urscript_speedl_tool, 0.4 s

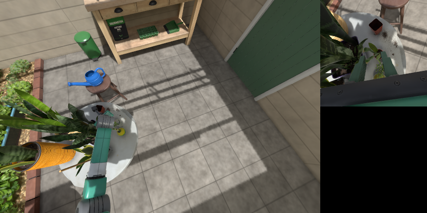R -394 715 196, -51 79 34, 58 2 82, 35. Camera 1528, 0 93 36, 100 0 0

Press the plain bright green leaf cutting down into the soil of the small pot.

speedl(in_tool([-0.004, -0.003, 0.000, 0.03, 0.17, -0.25]), a=5)
rq_move(182)
